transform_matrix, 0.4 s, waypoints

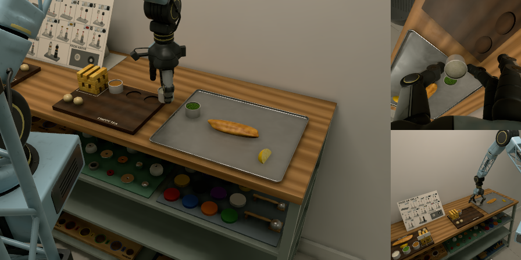R 658 -206 961, 3 1 -100, 95 30 3, 47, tips 0 -37 176, 30 101 174, 0 34 178, -30 100 174. Camera -404 -406 1600, 80 8 -60, 10 -99 1
matrix: -0.305 0.952 0.028 0.658 0.952 0.305 0.012 -0.206 0.003 0.030 -1.000 0.961; gripper: 0.047; thumb: 0.000 -0.037 0.176; index: 0.030 0.101 0.174; middle: 0.000 0.034 0.178; ring: -0.030 0.100 0.174

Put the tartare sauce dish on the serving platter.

matrix: -0.178 0.984 0.032 0.723 0.984 0.178 0.003 -0.144 -0.003 0.032 -0.999 0.939; gripper: 0.032; thumb: 0.000 -0.031 0.175; index: 0.030 0.100 0.174; middle: 0.000 0.026 0.176; ring: -0.030 0.101 0.174
